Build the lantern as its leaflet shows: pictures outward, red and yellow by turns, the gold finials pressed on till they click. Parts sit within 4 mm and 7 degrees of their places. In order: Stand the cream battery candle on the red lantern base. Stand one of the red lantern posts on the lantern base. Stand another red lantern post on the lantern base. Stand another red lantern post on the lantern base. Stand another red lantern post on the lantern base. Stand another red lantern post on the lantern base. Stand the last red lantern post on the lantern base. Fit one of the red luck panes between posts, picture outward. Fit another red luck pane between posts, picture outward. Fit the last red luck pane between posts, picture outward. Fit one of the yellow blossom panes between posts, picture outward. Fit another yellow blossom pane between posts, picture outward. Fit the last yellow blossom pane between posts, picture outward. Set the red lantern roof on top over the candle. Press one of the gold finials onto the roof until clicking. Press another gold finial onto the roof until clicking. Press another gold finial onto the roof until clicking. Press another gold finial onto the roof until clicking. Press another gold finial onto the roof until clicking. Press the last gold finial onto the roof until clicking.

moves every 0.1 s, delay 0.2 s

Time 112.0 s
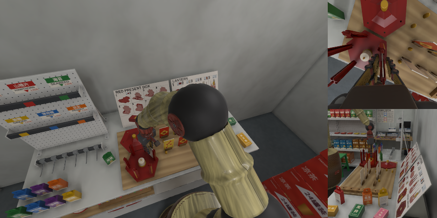C548 R480700349500600500567500574022e520550294

R501469499
R502461500500499500500
R506456507500495500500
R511457517500489500510
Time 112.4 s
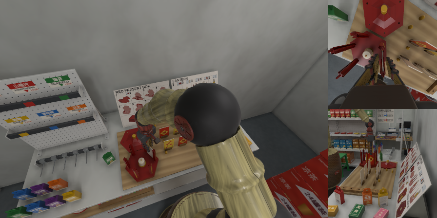C548 R481688349500600500566500575022e524545288

R520470532499480500500
R527487544499473500500
R529498547500469499500
R528502545501467499500
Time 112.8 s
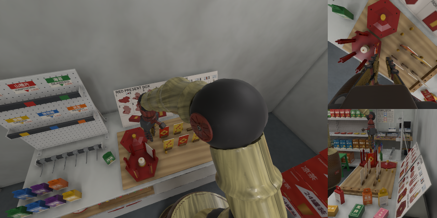C548 R488676363499600499544501590025e529543290

R528509542501467500500
R527519539501467500500
R521532532501470499500
R515542522501475499500
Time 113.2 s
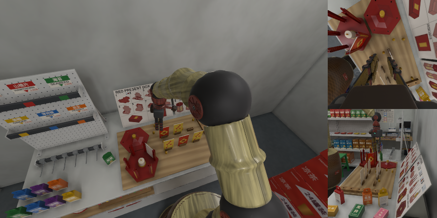C549 R499680381499600499496501600032e530549302

R508543511502483500500
R504538503502491500500
R502529499
R502522498501499500500
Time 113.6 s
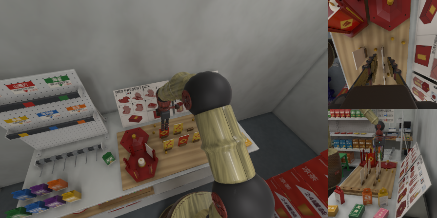C549 R502698387500600499470501595032e528558313

R501514499
R501508499
hold
R501499499
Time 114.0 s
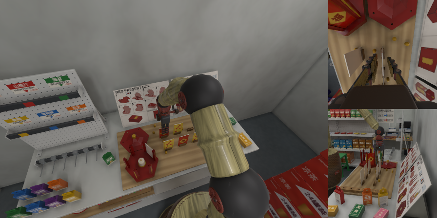C549 R503705387500600500469500595032e527562317

hold
hold
R502499500
R502499500500500500468
R502499499
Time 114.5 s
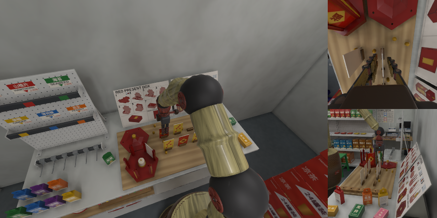C549 R503706387500600500469500595032e527562317

hold
hold
hold
hold
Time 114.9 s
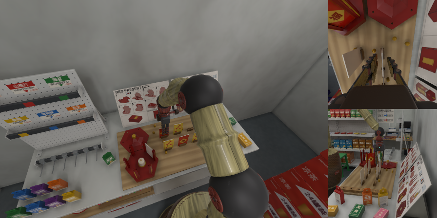C549 R503706387500600500469500595031e527562317

hold
hold
hold
hold
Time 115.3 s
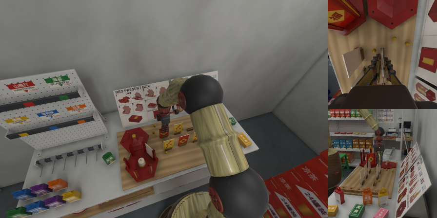C549 R503706387500600500469500595002e527562317

hold
hold
hold
hold
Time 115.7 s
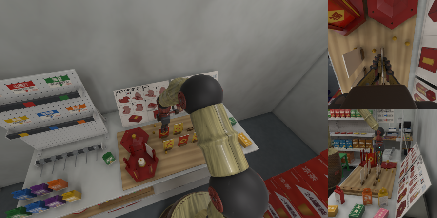C549 R503706387500600500469500595002e527562317

R501489499
R501479499
R501467499
R501458498
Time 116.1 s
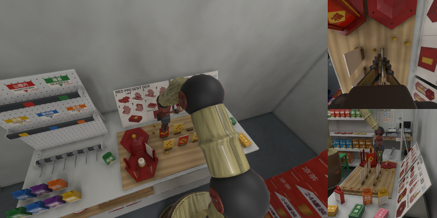C549 R503702387500600500469500595002e528560315

R499448495500500499500
R497443490500500498500
R494442484500500498500
R492445478500500498500
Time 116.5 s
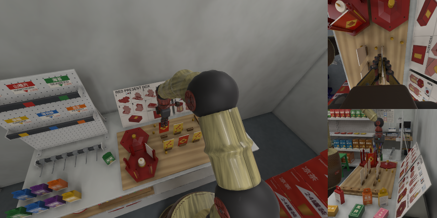C549 R502681385501600501469499595002e530550304

R488451470500500498500
R484457462500500498500
R481467455499500498500
R479477450499500498500
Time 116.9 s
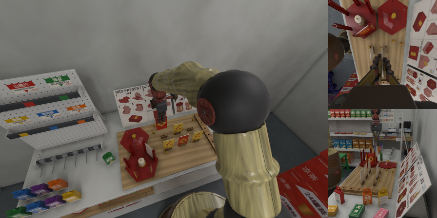C549 R497660373504600503469499595002e533540287

R478486447499500498500
R477493445500500498500
R477497444499500498500
R477499445499500498500
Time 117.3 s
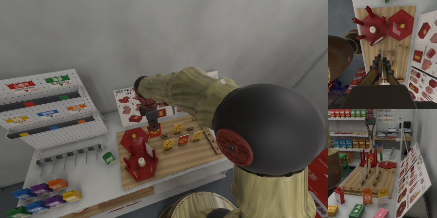C548 R487654351508600504469499595002e535535273

R478501446
R479504448499500499500
R482507455499500499500
R485511464
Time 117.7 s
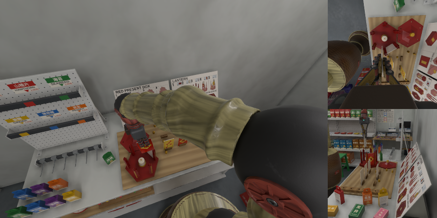C548 R477654329511599505469499595002e537534264

R491515477
R496517487499500500500
R500513494
R501507498
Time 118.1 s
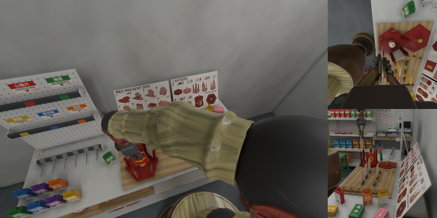C548 R472661319512599504469500595002e535535263

R501502499
hold
hold
hold
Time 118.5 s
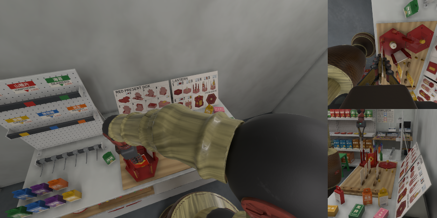C548 R472663318511599504469500595002e534535264

R501500499
R500502499
R500503498
R500504498
R500504499
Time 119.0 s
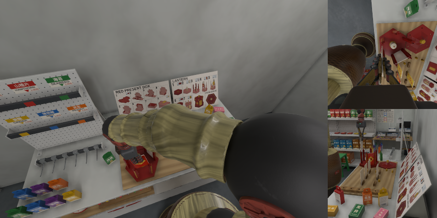C548 R472664318512599504469500595002e533536264

R500504499
R500503499
R500504498
R500504498
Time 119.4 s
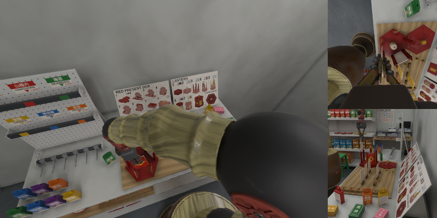C548 R471667318512599504469500595002e532536265

R500504499
R501503500500500502500
R504502500499500503500
R506501500499500504500
